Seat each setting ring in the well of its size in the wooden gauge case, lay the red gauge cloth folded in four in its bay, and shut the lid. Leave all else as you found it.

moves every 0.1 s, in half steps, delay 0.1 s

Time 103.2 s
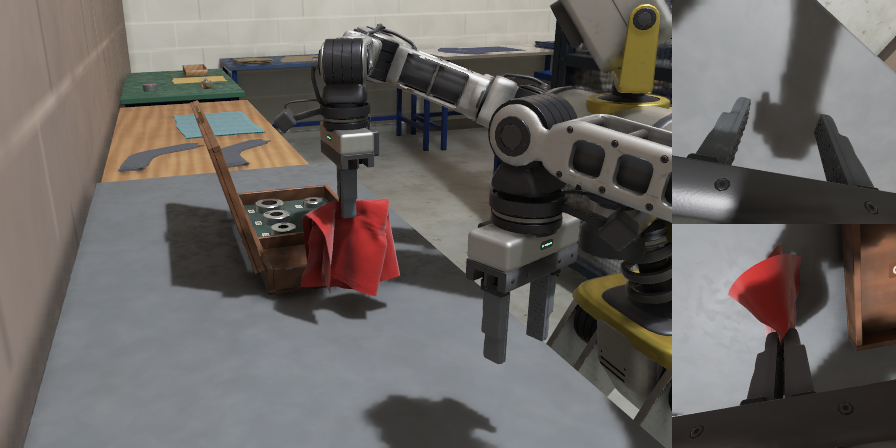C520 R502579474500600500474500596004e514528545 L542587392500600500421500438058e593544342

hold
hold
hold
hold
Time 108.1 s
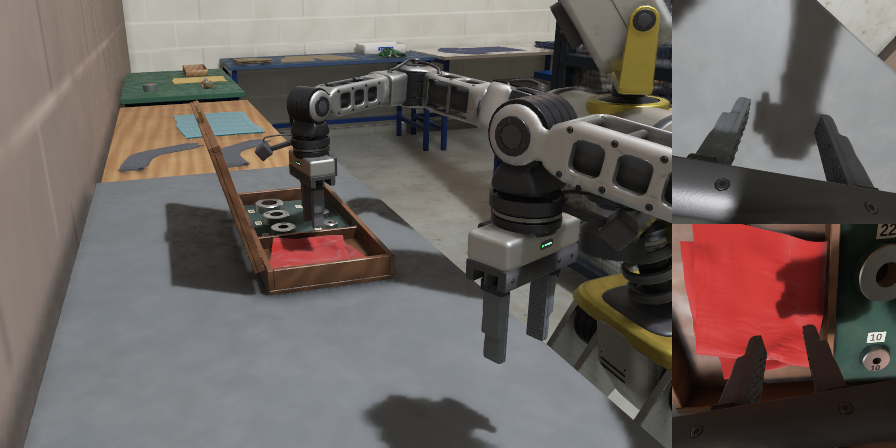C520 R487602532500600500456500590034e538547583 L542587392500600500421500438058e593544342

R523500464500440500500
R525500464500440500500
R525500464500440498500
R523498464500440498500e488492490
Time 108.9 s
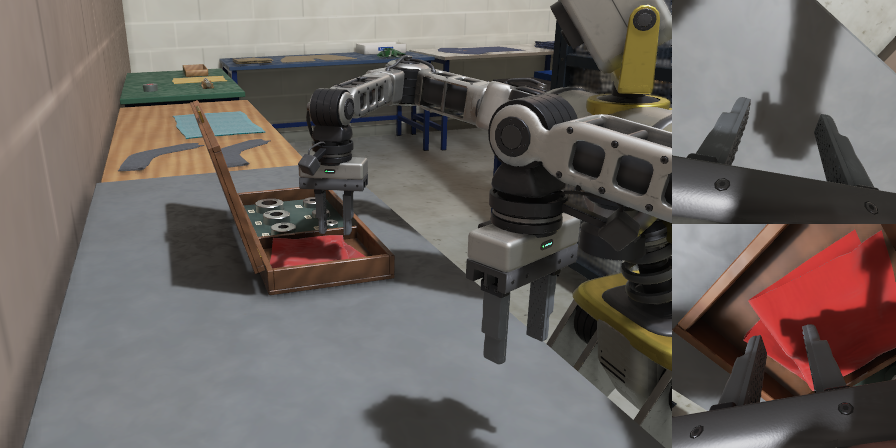C520 R497601516500600500402500519034e533545579 L542587392500600500421500438058e593544342

R518498471500454500500
R512500481500468500500
R506502490500484500500
R502500498
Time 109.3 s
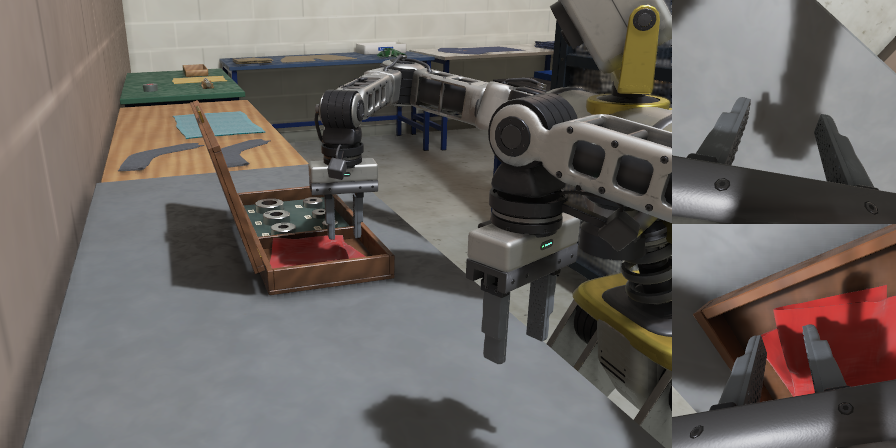C520 R501601511500600500401500488034e530545577 L542587392500600500421500438058e593544342

hold
hold
R499520496
R501540494
R503552493
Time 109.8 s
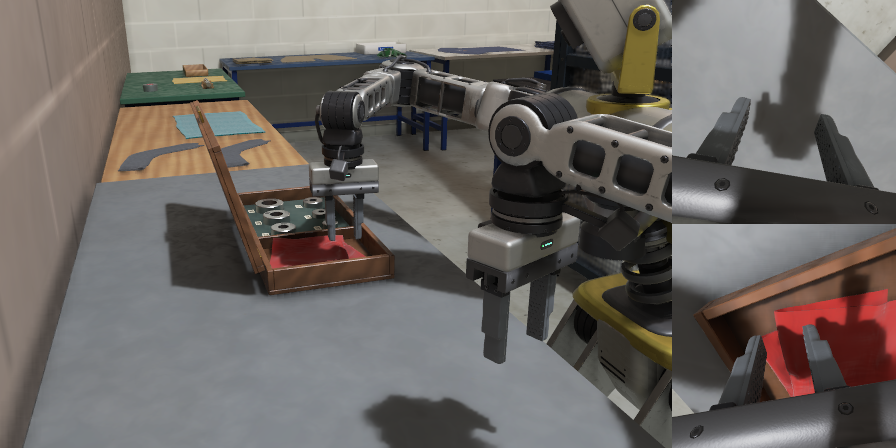C520 R501603510500600500401500487034e530545576 L542587392500600500421500438058e593544342

R502556491e490512492
R501552494e493508495
R500540498500500500492
R500520502
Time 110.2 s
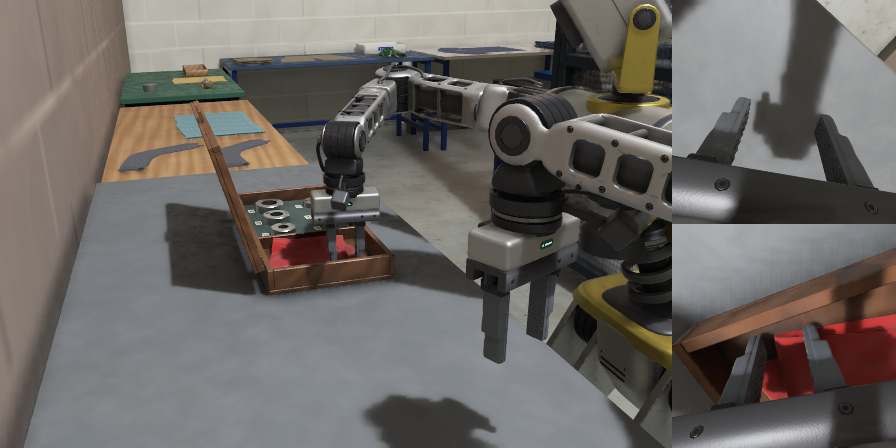C520 R501615509500600500401500487034e528548575 L542587392500600500421500438058e593544342

R503510503500500498491
hold
R503510505499500496491
R501510506
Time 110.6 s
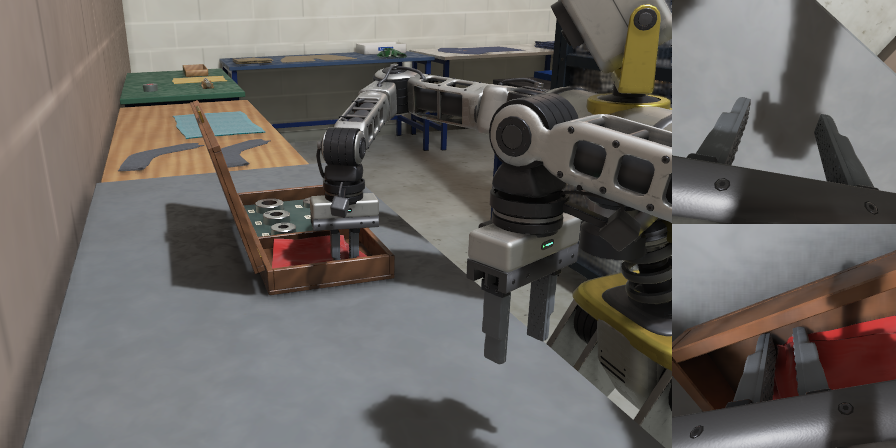C520 R500616509499600500401499487017e528549575 L543587392500600500421500438058e593544342

R501510506502500498495
R502510508502500498500
hold
hold
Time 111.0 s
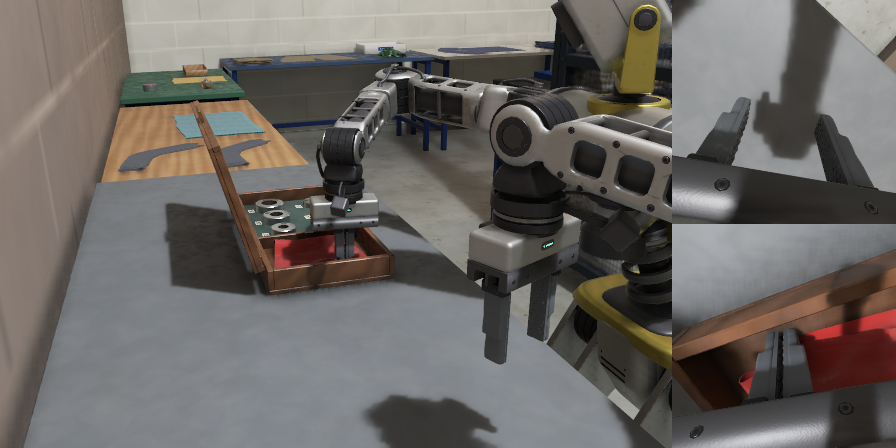C520 R500616509499600500401499487002e528549575 L543587392500600500421500438058e593544342

hold
R503498505502494498500
R508488508502488498500
R508486510500484500500
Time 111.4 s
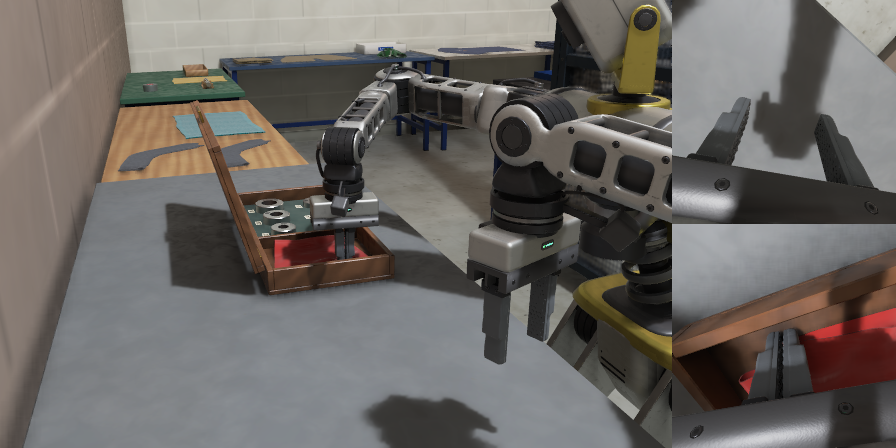C520 R500616510500600500401500485002e528549575 L542587392500600500421500438058e593544342

R511488512500480500500
R512494516500476500500
R512498518500476500500
R510500516500482500500
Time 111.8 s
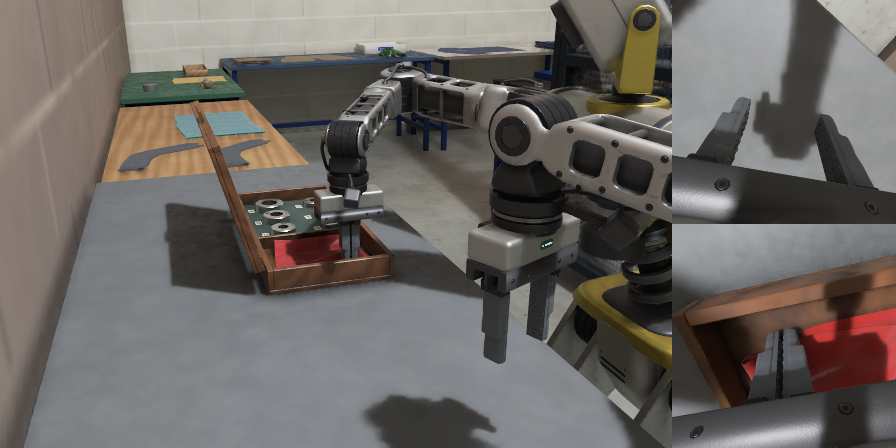C520 R503614512500600500404500470002e531549578 L542587392500600500421500438058e593544342

R507500511500486498500
R503502505
hold
hold
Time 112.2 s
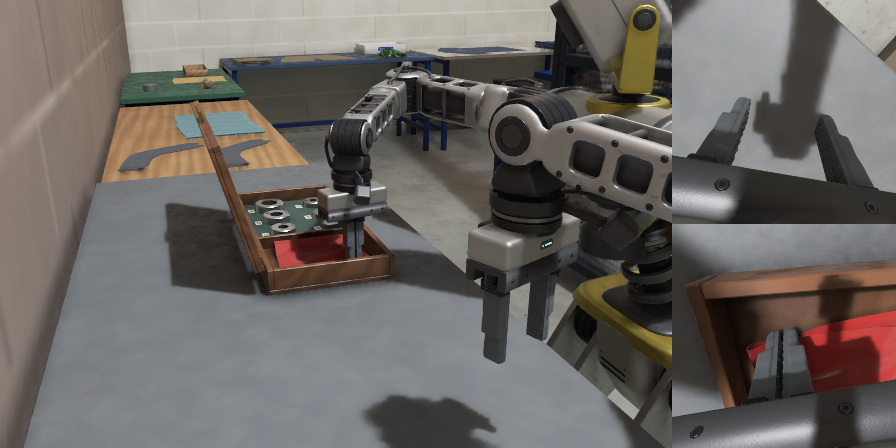C520 R504614515500600500408500460002e534549580 L542587392500600500421500438058e593544342

hold
R507500503
R511498506500500500522
R511498506
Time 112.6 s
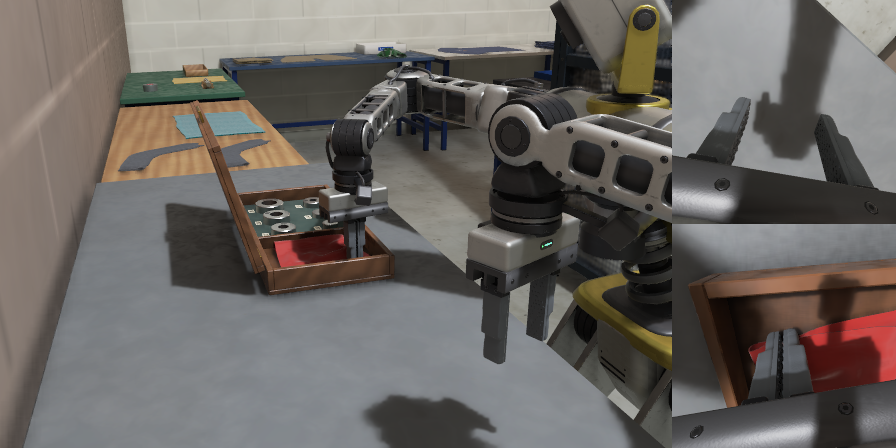C520 R505614515501600500408500461002e534549581 L542587392500600500421500438058e593544342

R509498504
R507496503
R507494503
R504492501
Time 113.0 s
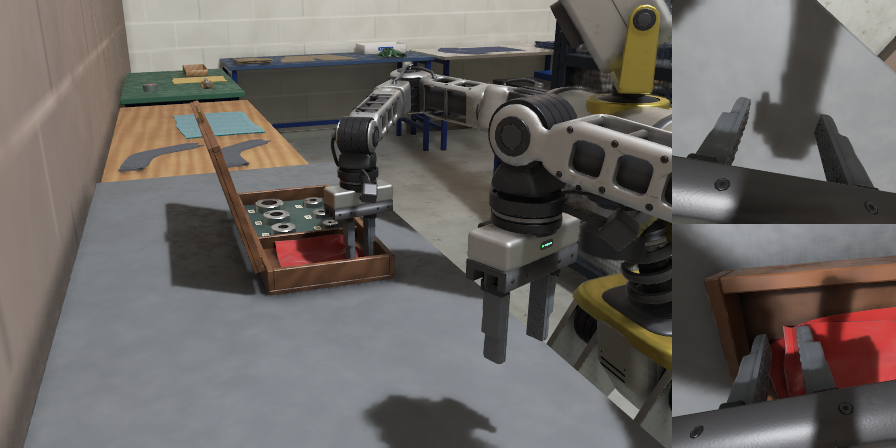C520 R507613516500600500408500461024e536549582 L542587392500600500421500438058e593544342

R502488502
R500470500
R496446499500502502540
R482428504499510504540
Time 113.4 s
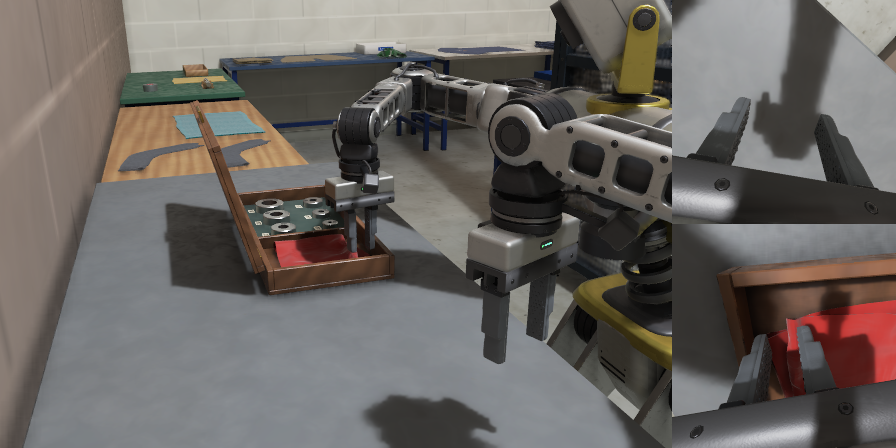C520 R508608516500600500408500461025e537549582 L542587392500600500421500438058e593544342

R467420509495520505540
R447424518490536510516e514480507
R432432525488550513500
R424434529487556515500
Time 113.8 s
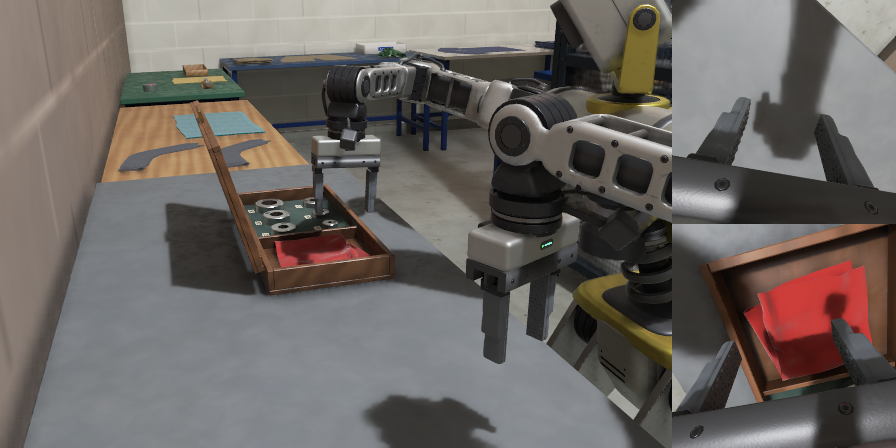C520 R498591519493600495402492481080e539545583 L542587392500600500421500438058e593544342

R423434529487556515500
R423434529485554516500
R423436529485554516500
R421434530483554514500
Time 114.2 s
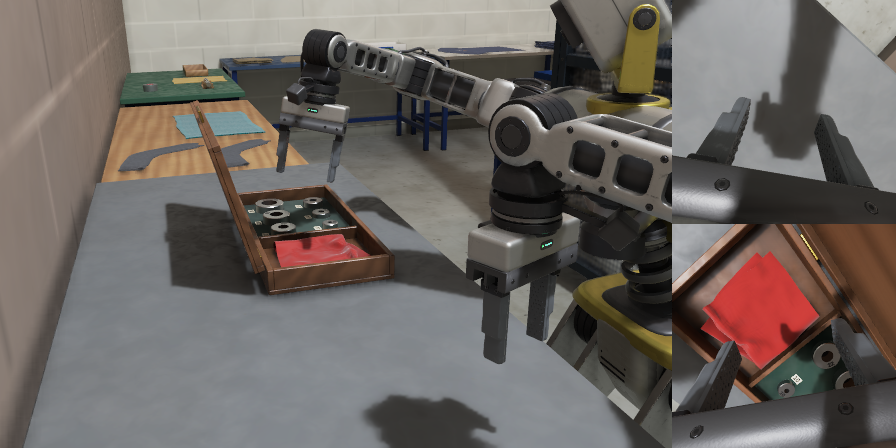C520 R482576526479597490405482525080e540543584 L542587392500600500421500438058e593544342

R423434529480554513500
R423434529478554513500
R423434529476552513500e488474484
R423434529474552512500
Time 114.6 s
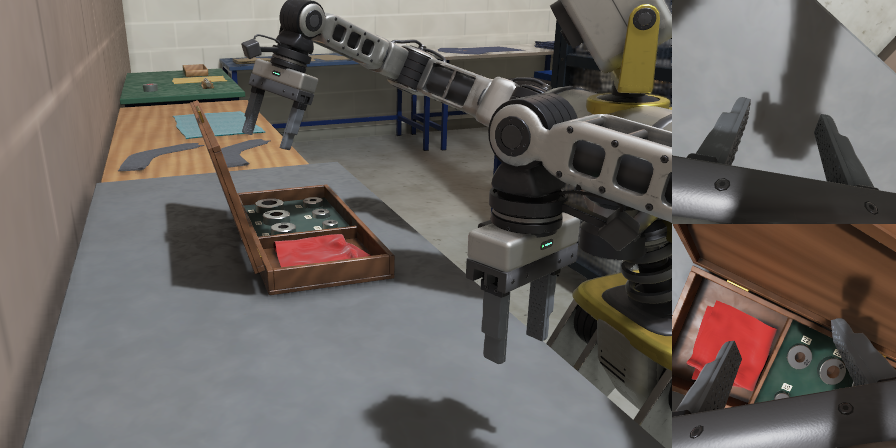C520 R464561533465593486426481564080e537539581 L542587392500600500421500438058e593544342

R424432529472550512500
R423432529472550512500
R425434531474550512500
R442448523480540511500
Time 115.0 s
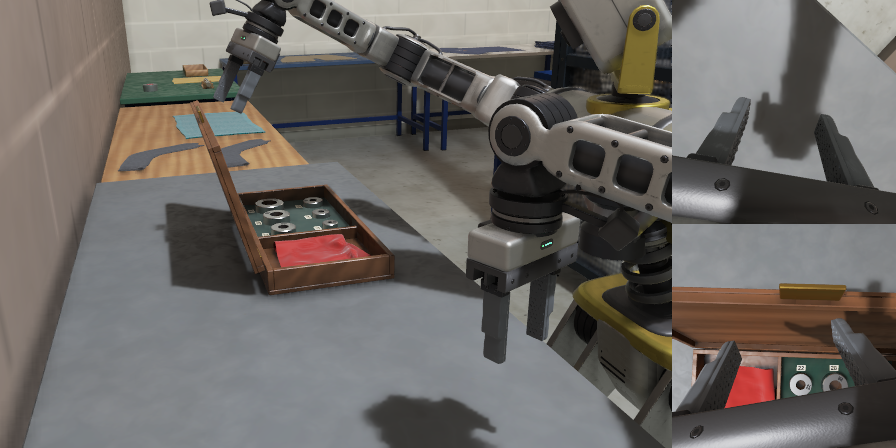C520 R447546540451586484458493590080e533534576 L542587392500600500421500438058e593544342

R460464515485526507500
R479482509493512504500
R495496503498504502500
hold
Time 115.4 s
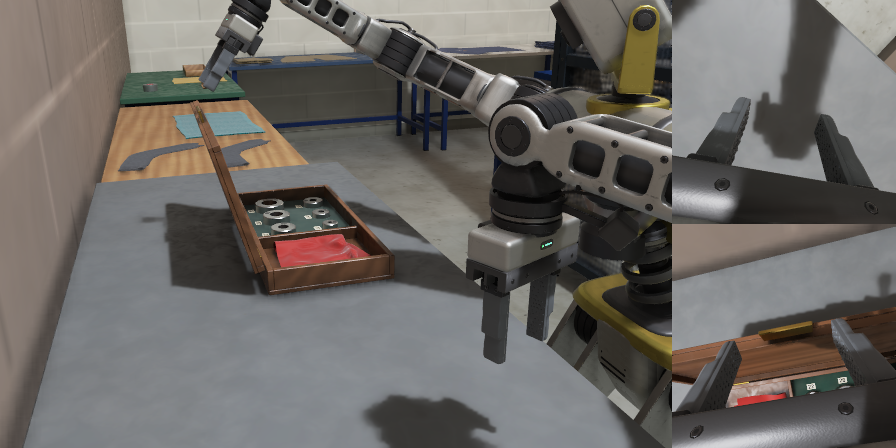C520 R440539543445582484474501596080e529531571 L542587392500600500421500438058e593544342

hold
R494516499
R489532498
R485544497
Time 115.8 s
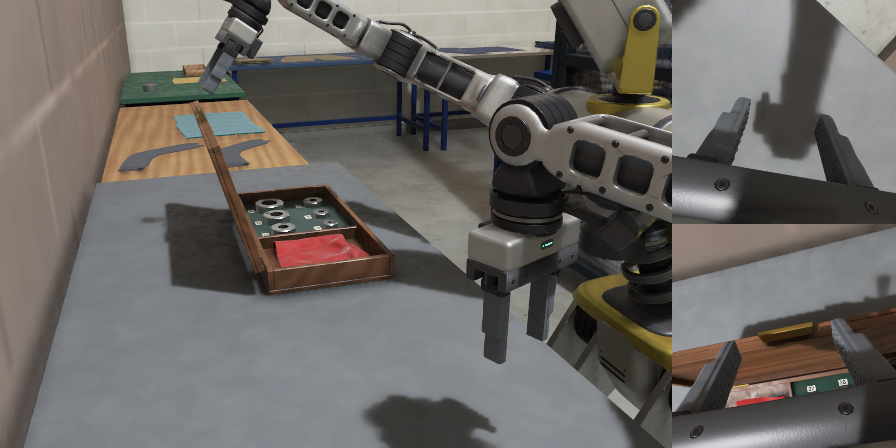C520 R439542543445582485474500597080e529531572 L542587392500600500421500438058e593544342

R485550495
R482544494
R483532496
R489518496
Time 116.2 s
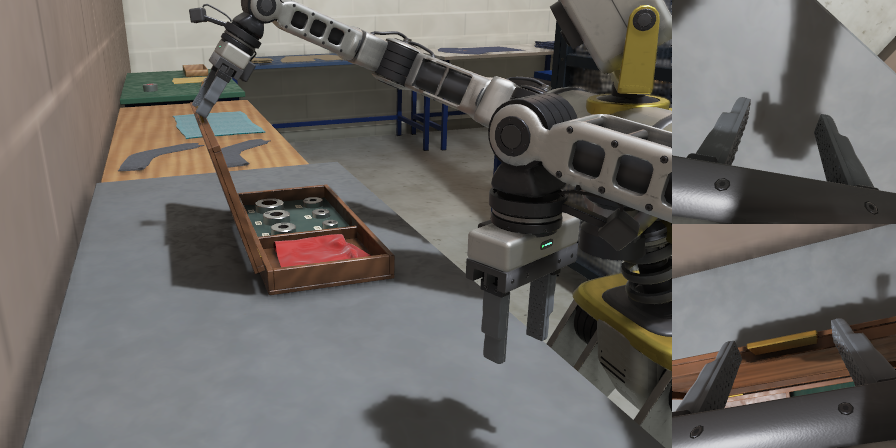C520 R436551542445582485474500597080e529535572 L542587392500600500421500438058e593544342

R498506498
hold
R500498500500500500474
hold
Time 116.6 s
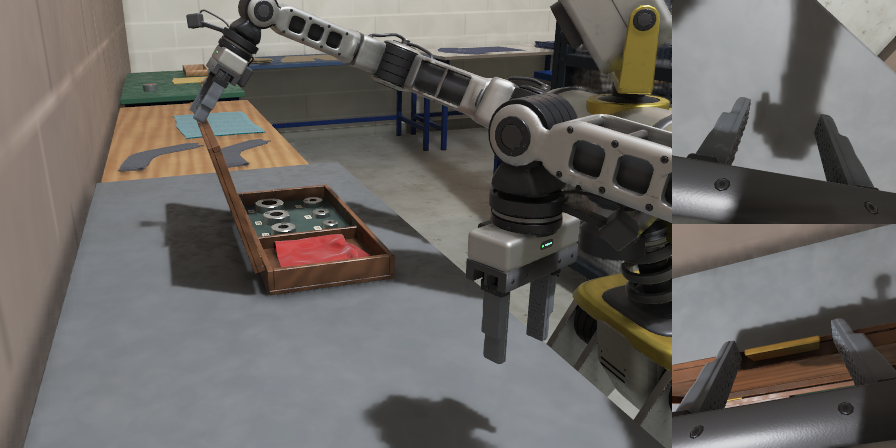C520 R435553542445582485474500597080e528536572 L542587392500600500421500438058e593544342

hold
R500500502
R505498503
R525494509500500502492e519498520
R549488516e537502537
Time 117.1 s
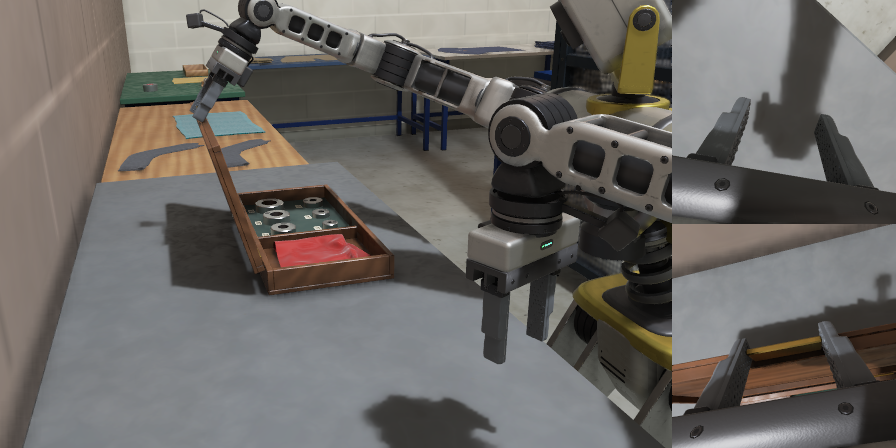C520 R435553541445582485474500596060e528536572 L542587392500600500421500438058e593544342

R573488523498498502500e554512551
R588492528499498504500e564524558
R597500530498498502500
R597508530500498502500
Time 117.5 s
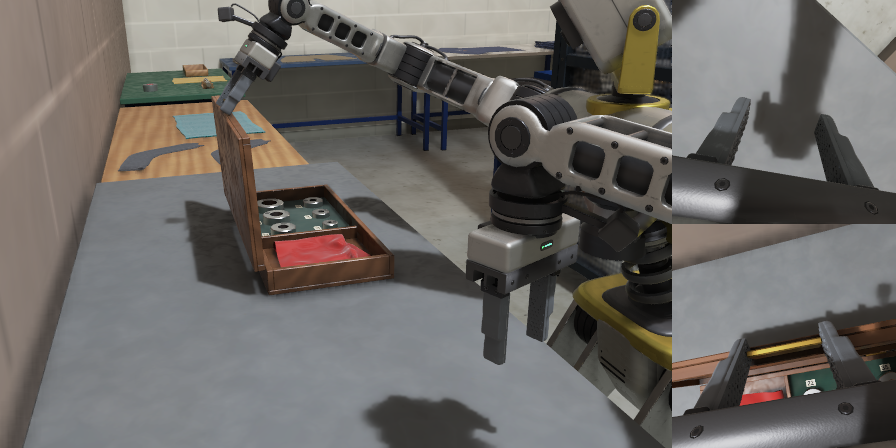C520 R449550545441579484474500597060e539539583 L542587392500600500421500438058e593544342

R594518528500500502500
R592526529
R590536529
R588544528502498491500
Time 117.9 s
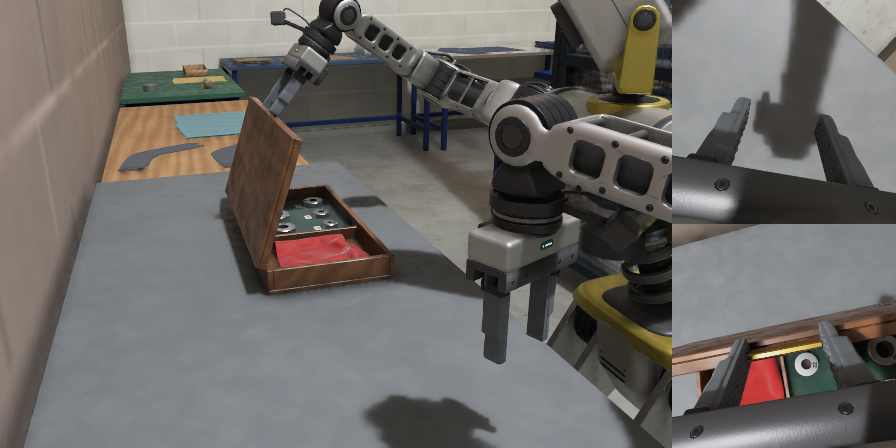C520 R470553551439577484474500597060e555549592 L542587392500600500421500438058e593544342

R588556528505498478500
R584566527507500468500
R577574524509500465500
R571578523509498465500e529524502
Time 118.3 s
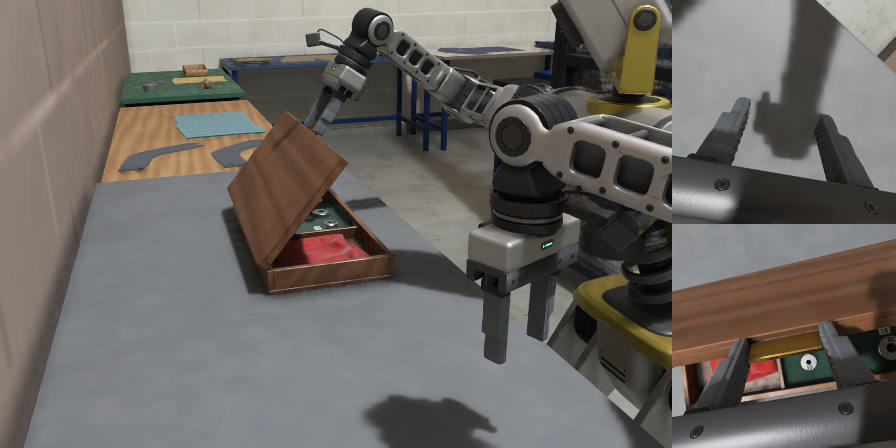C520 R489565556449585487474500597060e568557596 L542587392500600500421500438058e593544342

R564586521508498463500
R555592518508498463500
R544594515509498465500
R533590511507498468500
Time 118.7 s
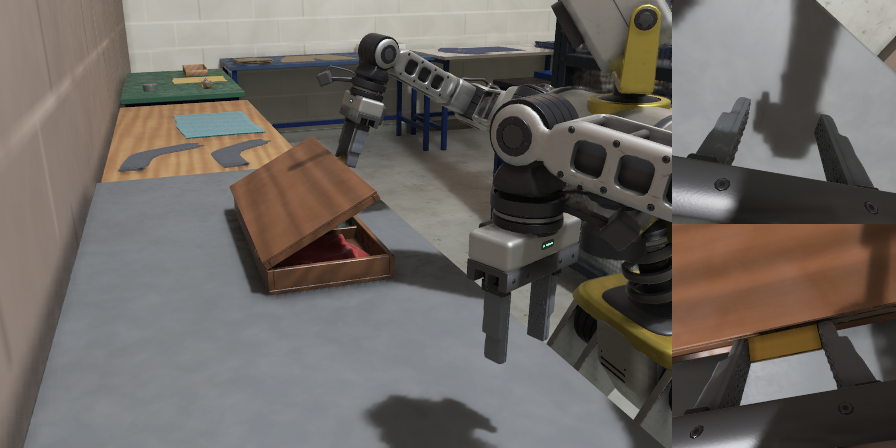C520 R503583560472596493474499597060e575561596 L543587392500600500421500438058e593544342

R523576509504498472500
R513558505503498479500
R509542504502498483500
R505532503501498487500
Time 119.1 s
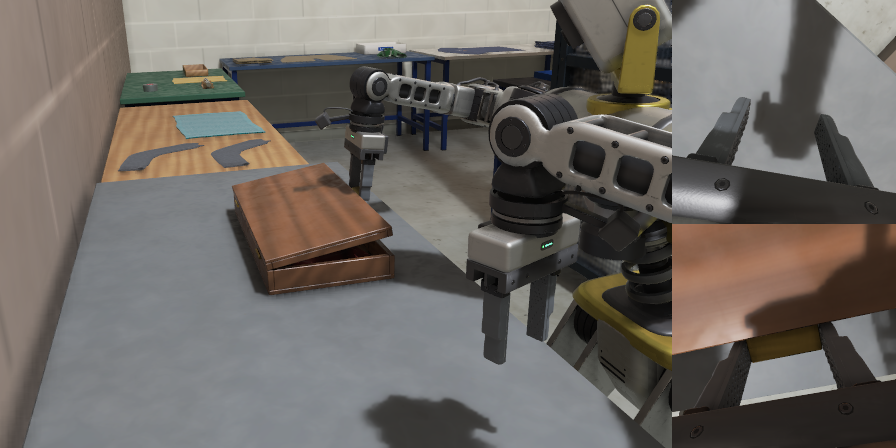C520 R509599561490599498475500597060e576560596 L542587392500600500421500438058e593544342

R503524503502498491500
R502516502501498494500
R500510502501498494500
R500508502
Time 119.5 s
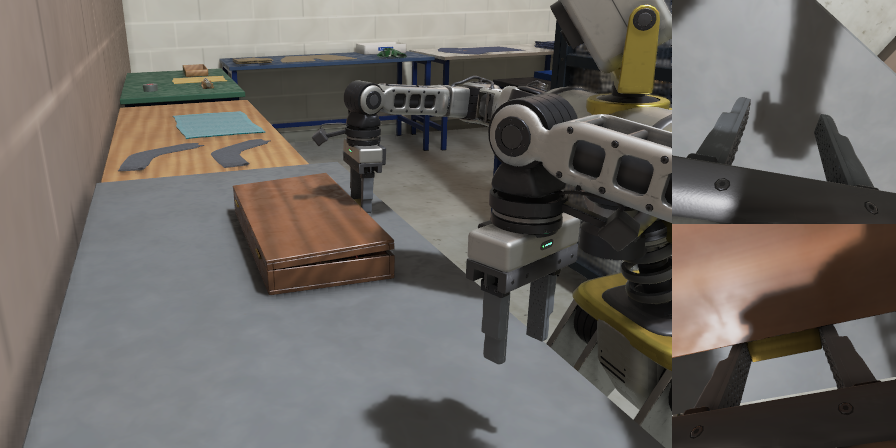C520 R509605562496600499475500597060e574559596 L542587392500600500421500438058e593544342

R500506502
R500506502499498496500
R500506502
R500506502501498496500
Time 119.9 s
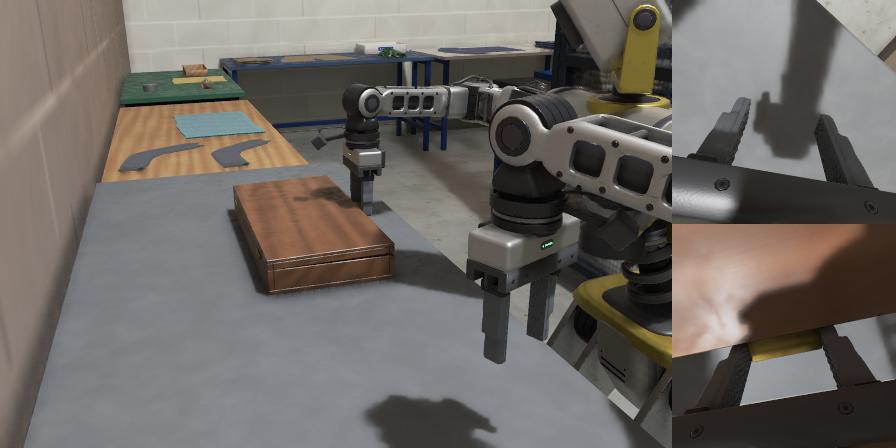C520 R509606562498600500475500597060e574559596 L542587392500600500421500438058e593544342

R500504502
hold
R500500502500498498500
hold
R500500500500500500500
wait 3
R500500500500500500516
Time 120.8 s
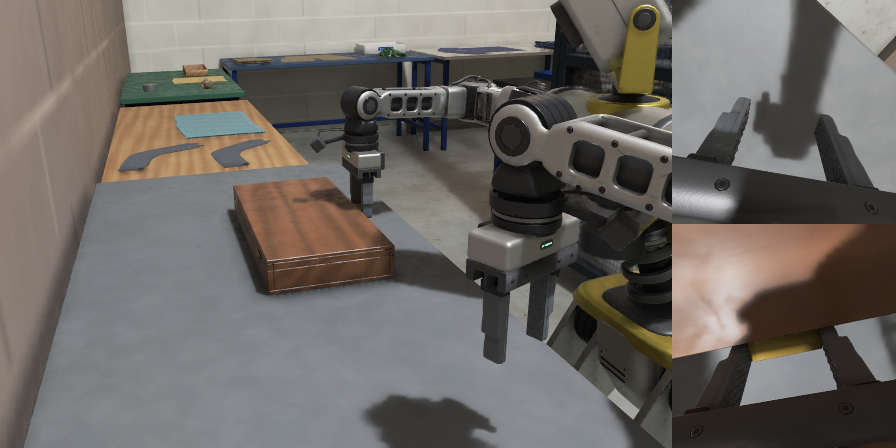C520 R510607562499600500474500597060e573558596 L542587392500600500421500438058e593544342

hold
hold
hold
hold
R507484503500498498500
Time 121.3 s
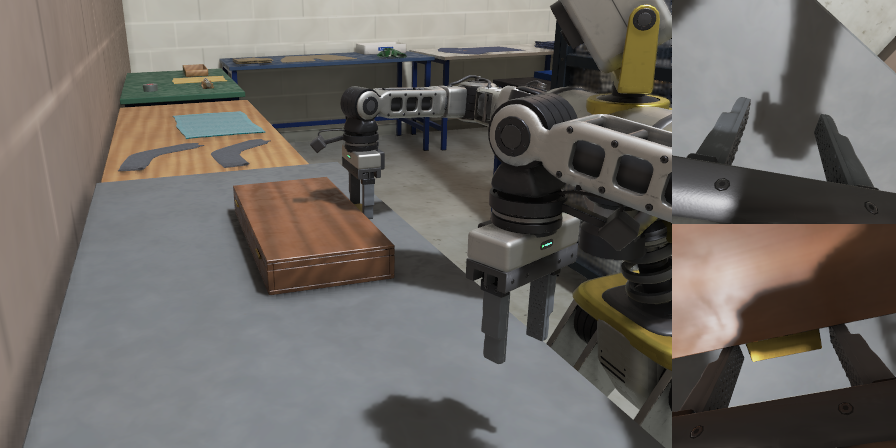C520 R510607562499600500474500597076e573558596 L542587392500600500421500438058e593544342

R516462507
R518440506
R515426505
R504418501
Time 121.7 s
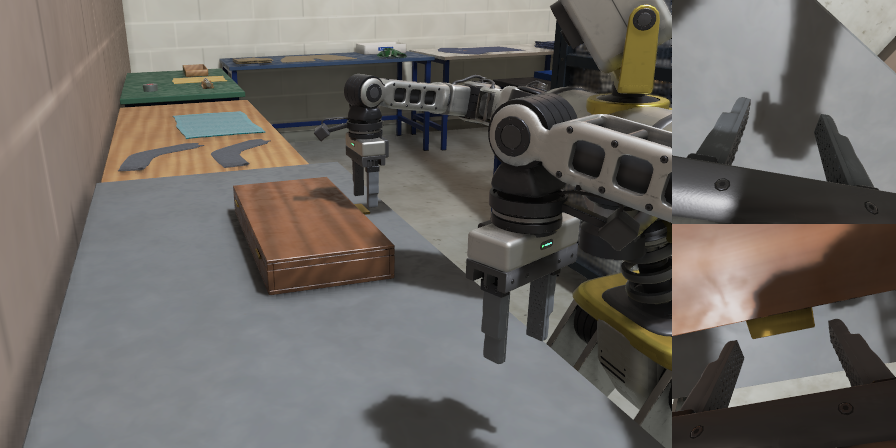C520 R512599563500600500474500596076e575559596 L542587392500600500421500438058e593544342

R496416499
R491430498
R494452499
R496474499
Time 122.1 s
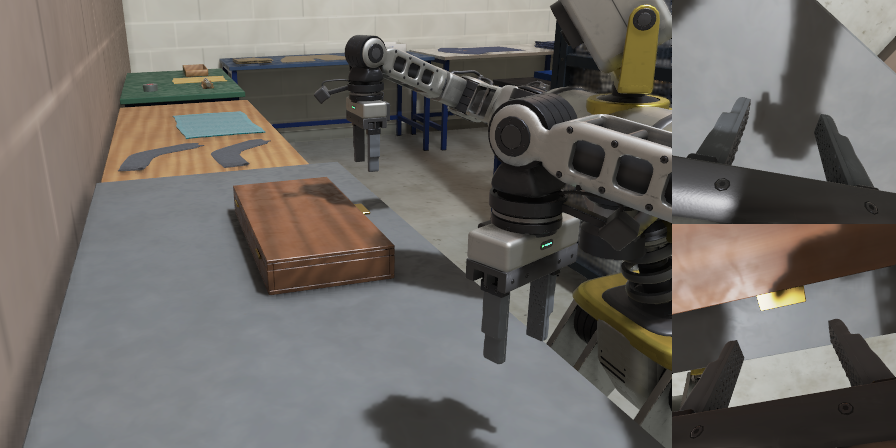C520 R512582563500600500474500596076e569556596 L542587392500600500421500438058e593544342

hold
hold
hold
hold
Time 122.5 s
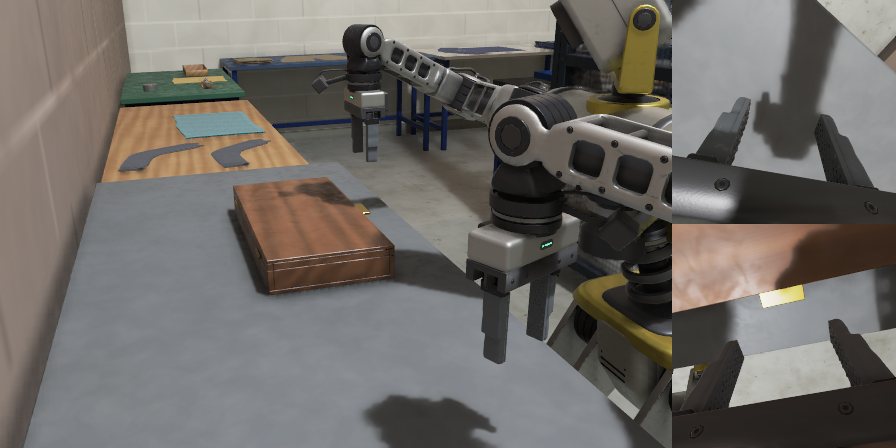C520 R512578562500600500474500596076e567555596 L542587392500600500421500438058e593544342

hold
hold
hold
hold
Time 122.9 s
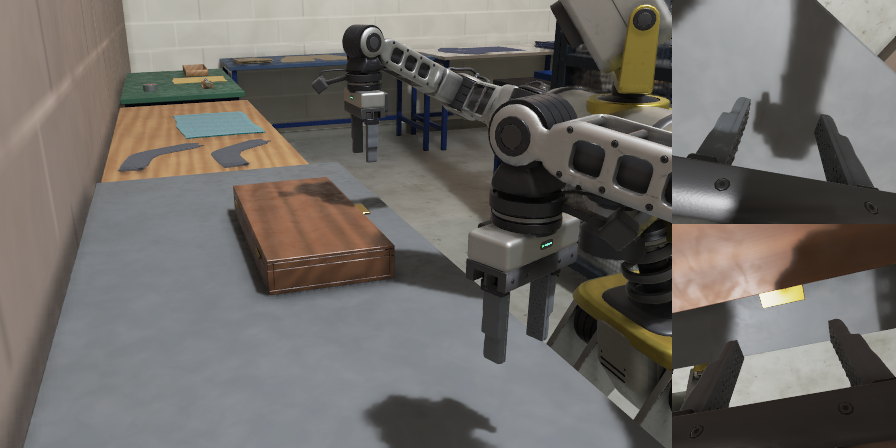C520 R512579563500600500474500596076e567555596 L542587392500600500421500438058e593544342

hold
hold
hold
hold
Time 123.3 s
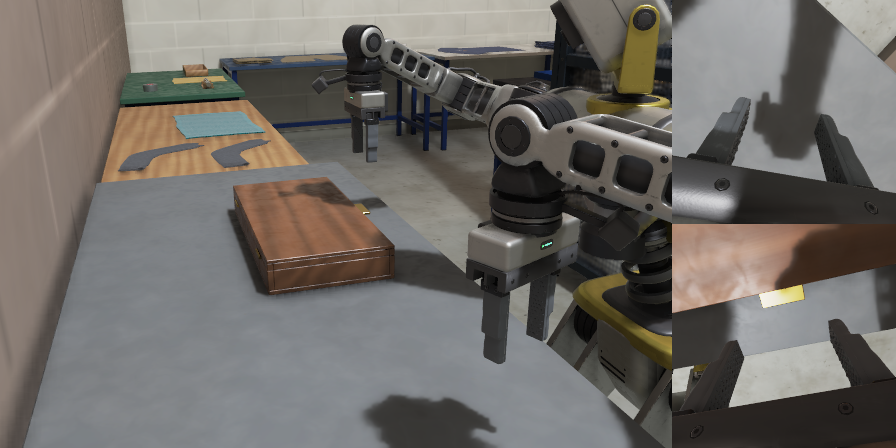C520 R512579563500600500474500596076e567555596 L542587392500600500421500438058e593544342

done
